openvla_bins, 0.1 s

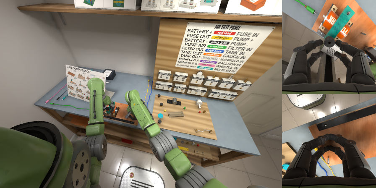R -54 186 788, -1 67 74, -87 -37 33, 0, tips 18 -4 145, 18 5 145, -18 5 145, -18 -4 145. L -247 120 721, 0 67 74, 94 -26 24, 32, tips 19 24 146, 18 -24 146, -18 -24 146, -18 24 146. Base. Camera 740, 0 -67 -74

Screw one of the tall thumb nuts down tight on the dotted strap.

128 128 128 128 128 128 0 128 128 128 128 128 128 128 128 128 128 128 128 128 128 129 128 128 128 65 128 128 128 128 128 128 128 128 128 128 128 128 128 128 128
